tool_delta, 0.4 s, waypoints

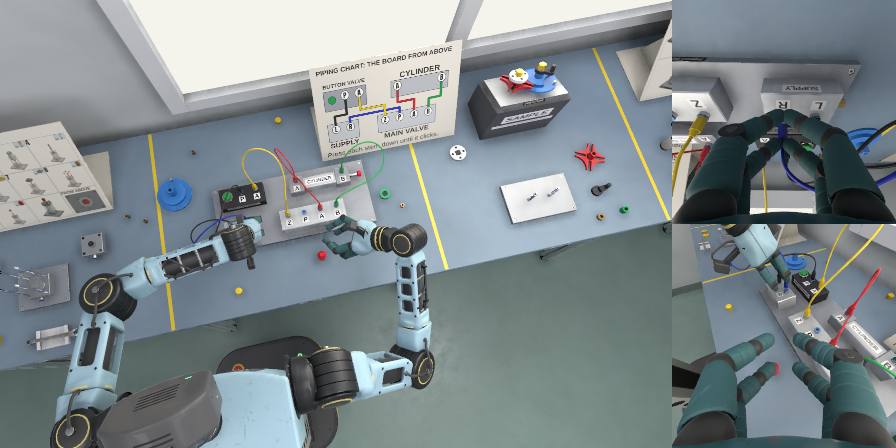R -2 1142 293, -79 59 19, 24 1 97, 18, tips 19 -17 131, 19 17 131, -19 17 131, -19 -17 131. L -238 1211 338, -10 90 42, -97 0 -23, 0, tips 19 5 130, 19 -6 131, -19 -10 132, -19 7 131. Base. Camera 1302, 0 96 28, 100 0 0

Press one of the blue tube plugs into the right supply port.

R500500500500500500499t500500500i500500500m500501500r500499500 L507500515500501500501t500493497i500511495m500514494r500487494 B500499500
